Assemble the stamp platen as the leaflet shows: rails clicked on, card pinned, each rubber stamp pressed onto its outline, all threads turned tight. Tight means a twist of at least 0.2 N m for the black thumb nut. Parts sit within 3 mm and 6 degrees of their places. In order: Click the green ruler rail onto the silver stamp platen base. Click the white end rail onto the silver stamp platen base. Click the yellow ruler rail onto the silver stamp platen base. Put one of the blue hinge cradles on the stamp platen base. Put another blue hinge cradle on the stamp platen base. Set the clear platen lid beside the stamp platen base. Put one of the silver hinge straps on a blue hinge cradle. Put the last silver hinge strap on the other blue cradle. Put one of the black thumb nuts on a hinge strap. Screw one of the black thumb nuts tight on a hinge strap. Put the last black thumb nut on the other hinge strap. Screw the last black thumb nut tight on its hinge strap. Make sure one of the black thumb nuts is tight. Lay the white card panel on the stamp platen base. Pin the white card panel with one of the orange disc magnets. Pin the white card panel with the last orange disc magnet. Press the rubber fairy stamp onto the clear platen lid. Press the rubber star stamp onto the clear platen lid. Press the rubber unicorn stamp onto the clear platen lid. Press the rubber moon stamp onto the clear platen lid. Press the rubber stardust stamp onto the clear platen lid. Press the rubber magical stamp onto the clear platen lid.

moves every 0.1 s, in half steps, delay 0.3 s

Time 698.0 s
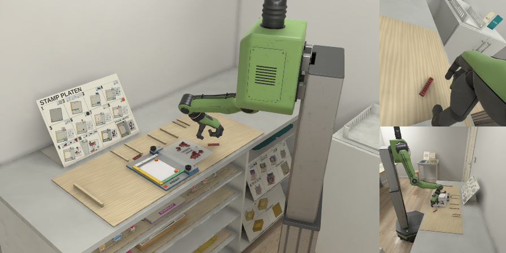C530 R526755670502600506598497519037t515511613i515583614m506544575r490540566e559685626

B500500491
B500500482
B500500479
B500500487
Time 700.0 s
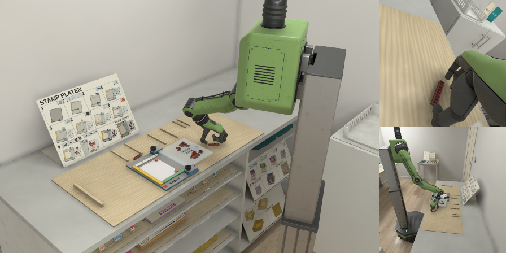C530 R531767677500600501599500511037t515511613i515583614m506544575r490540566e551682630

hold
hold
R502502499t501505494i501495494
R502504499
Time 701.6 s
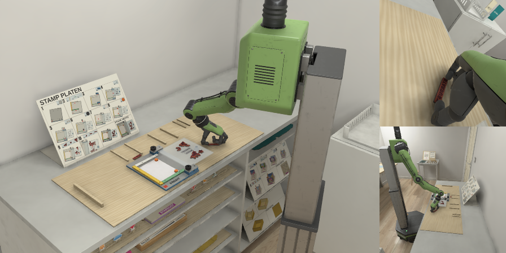C530 R531769677500600500599501511029t516516607i516578608m507544569r490540561e549682630

R502454501505496496500
R513434501507490496500i501493498m500500497r500501497
R524432497508482498500
R547460491504470499500
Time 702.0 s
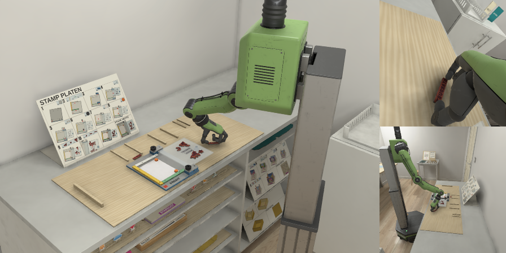C530 R531764677501600501599499512029t516516607i516578608m507544566r490541559e554683629

R565490488499460498500m500501498r500501499
R559504488498462499500
R542504488498470499500
R521502492
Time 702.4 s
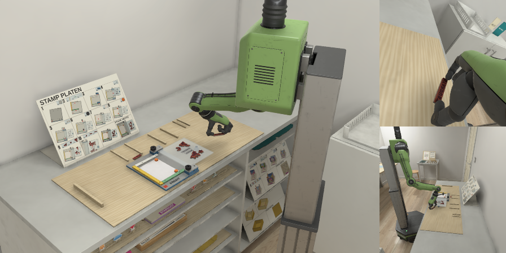C530 R540755676501600505594497533030t516516607i516578608m507544564r490542557e574685627

R505500496500496500500
hold
hold
hold
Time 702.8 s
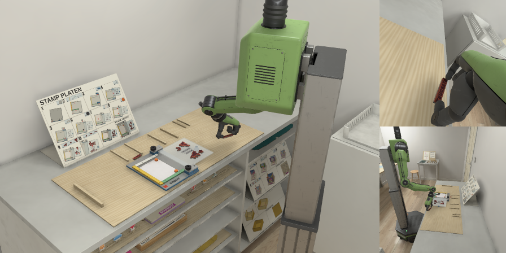C530 R546756674501600504589497545030t516516607i516578608m507545562r490543556e583684626

B500500509
B500500524
B500500542
R496500499 B500500555
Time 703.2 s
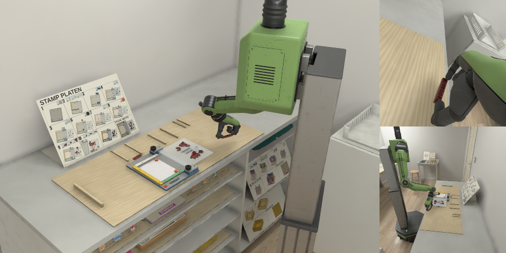C530 R545756674501600504589497546030t516516607i516578608m507545562r490543556e582684626

B500500564
B500500567
R500498500 B500500565
B500500558
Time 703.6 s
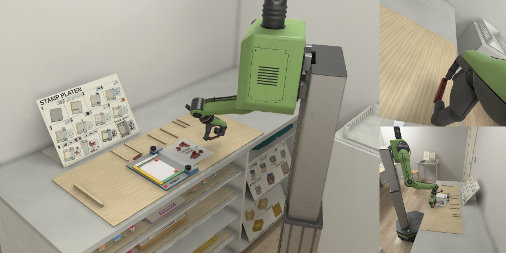C530 R524756669500600504581498559030t516516607i516578608m507545562r490543556e569684627

B500500547
B500500532
B500500515
R504502501
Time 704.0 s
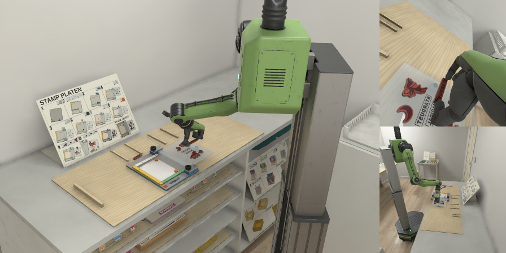C530 R502756659500600504569497572030t516516607i516578608m507545562r490543556e554684626

hold
hold
hold
hold
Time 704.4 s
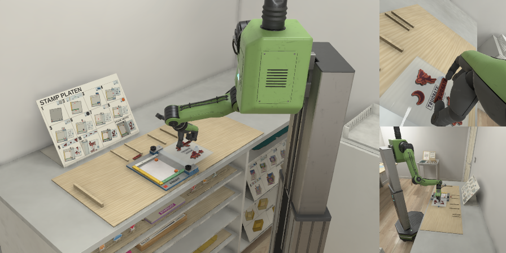C530 R500756657500600504567497574030t516516607i516578608m507545562r490543556e552684626

R499516498498502501500
R499532498496504499500
R499530498
R498518499498502501500
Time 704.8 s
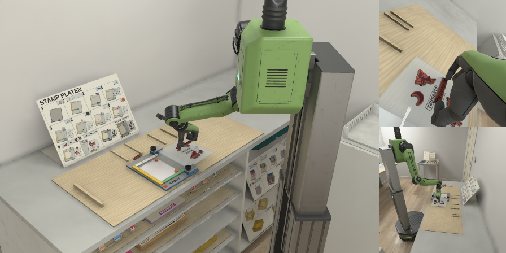C530 R500758657499600503568498573030t516516607i516578608m507545562r490543556e551684625

hold
hold
hold
hold
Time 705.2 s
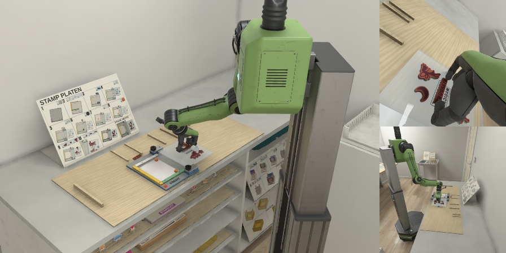C530 R500762657500600502569499572030t516516607i516578608m507545562r490543556e549685624

R500500500
hold
R499500498
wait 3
R498502501
R498504501
R500506500498498499500
R499506498
R499504498
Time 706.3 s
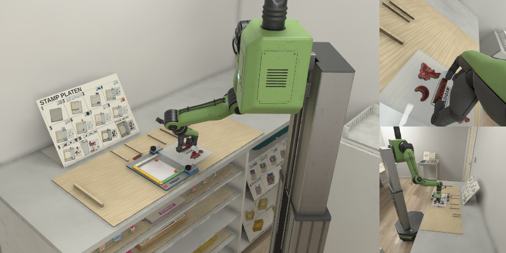C530 R499762657499600501569499572030t516516607i516578608m507545562r490543556e549685624

R500504500
hold
hold
hold
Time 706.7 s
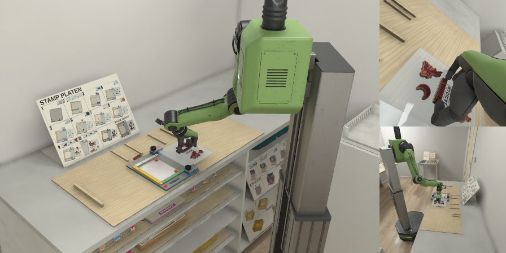C530 R499763657500600500568500573030t516516607i516578608m507545562r490543556e548685623

R500496500t500503499i500497499
R500492500t501500500i500499500
Rt500498500i500501502
R500496500t499497502i499503505
R502494499502500501500t498494505i499505507m500500502r500499501
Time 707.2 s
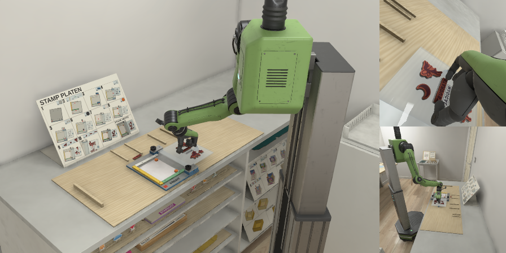C530 R499763657500600500568500573030t516516607i516578608m507545562r490543556e548685623

R502490499t499496505i500503504m500499506r500499505
R502484499502500501500i500501501m500498507r500499505
R499478498504500501500m500499507r500499505
R499476498504500501500m500500506r500499505
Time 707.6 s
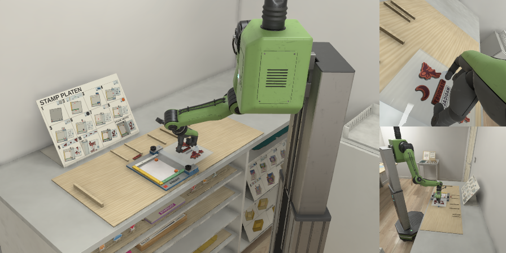C530 R500761657499600501568499573037t515511612i515583615m507544565r490542558e549685624

R499478498504500501500r500499504
R499486498502500501500r500499503
hold
hold
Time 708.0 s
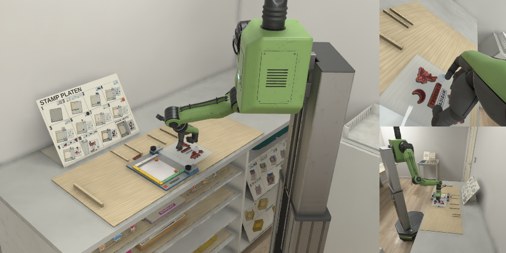C530 R499756657498600504568498573037t515511613i515582614m507543573r490541565e552684625

R500500500
R498500499
R487504489495500497500
R474510480491500496500
R468514476488500495500
R470512475490500494500
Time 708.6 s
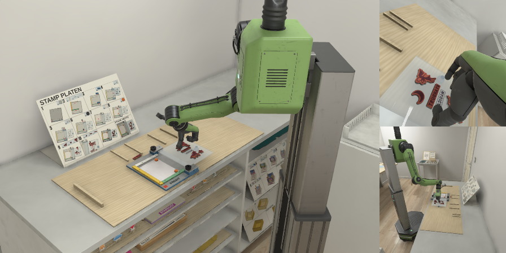C530 R498756656499600503568499573037t515511613i515582614m507543574r490540566e551685625

R481510484493500496500
R495510495
R500508500
R500508500500500500500
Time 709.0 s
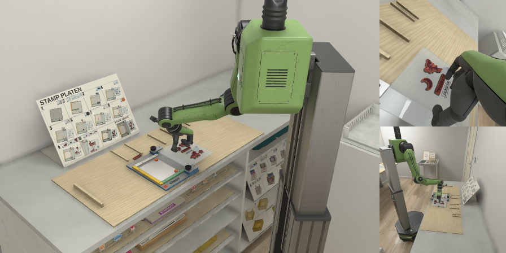C530 R493758651502600496568501573037t515511613i515582614m507543574r490540566e543686621

R498508501
R500506500500500500500
R500504500499500498500
R500504500
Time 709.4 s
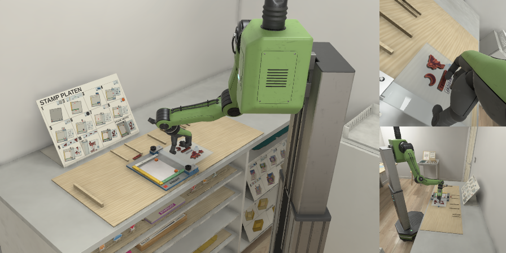C530 R493760651502600495568502573037t515511613i515582614m507543574r490540566e542686621

R499504498
R499504498i500501501
hold
hold
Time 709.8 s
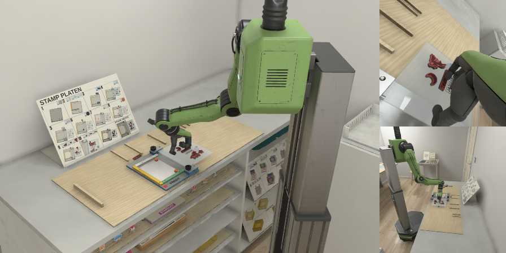C530 R493761651503600495569502573037t515511613i515582614m507543574r490540566e541686621

R501460498504498501500
R501424498508496500500
R502440499506496500500
hold
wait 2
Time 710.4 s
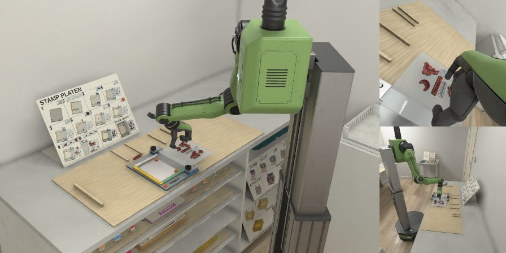C530 R493750651503600499567499574037t515511613i515583615m507543574r490540566e546685623

hold
hold
Rt501498503i500503503
Rt502492508i499510508
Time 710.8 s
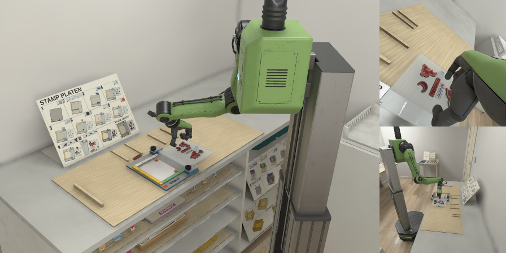C530 R493750651503600499567499574037t515511613i515583615m507543574r490540566e546685624

Rt502485510i500517509
Rt498482506i501516505
Rt499486502i501508502
Rt500494501i500504500
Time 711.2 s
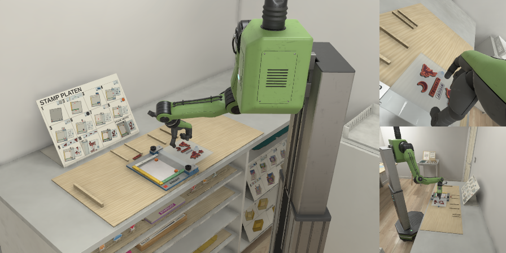C530 R493750651503600499567499574052t517502621i514595623m507543574r490540566e546685624

Rt500497500i500502500
hold
R498498501t499506501i500496501
R488498501496490501500t499513501i500488501
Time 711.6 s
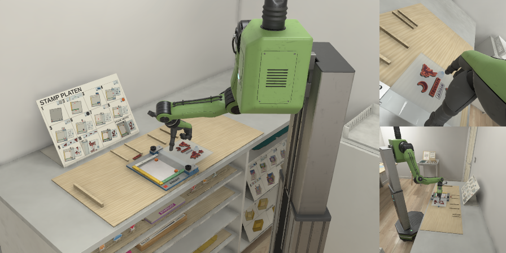C530 R493750651503600499567499574071t516488623i515605624m507543574r490540566e546685624

R478498502494480502500t500514501i500484501
R468496503493470504500i500487500
R462494504491462505500i500487500
R457494504490458503500t500503498i500487500
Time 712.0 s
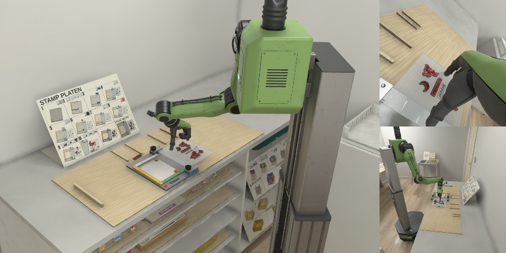C530 R490750652502600496559502581050t515502627i515591625m507543574r490540566e545685624

R453496503490454503500t500509499i500487500
R451498503493452504500t500512500i500488500
R453498503495452504500t500512500i500488500
R454500505497452503500t499511500i500490500
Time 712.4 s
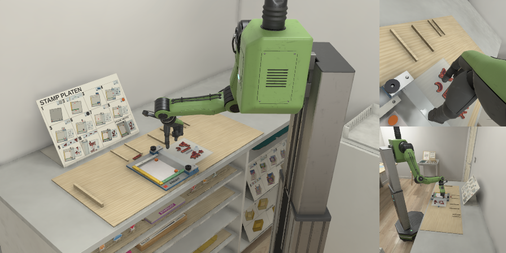C530 R480749652503599489530509595035t515509624i515575625m507543574r490540566e544684625

R454500505499452502500t500510500i500495500
R455502504501452502500t500510500i500497500
R455502504501452504500t500504500i500499500
R455504504503452503500t501510497i502487496m500500499r500500499
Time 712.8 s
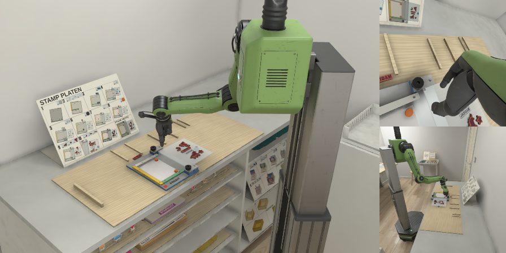C530 R471749653505599488498512599017t515521624i515564625m507543574r490540566e542683626

R457504504505452505500t500502500i500499500m500500501r500500501
R458506505507452504500t500508498i501493498m499500500r500500499
R460508507509454504500t502521493i503482492m500500498r500500498
R462510504510456506500t500500501i500502500m500500501r500501500
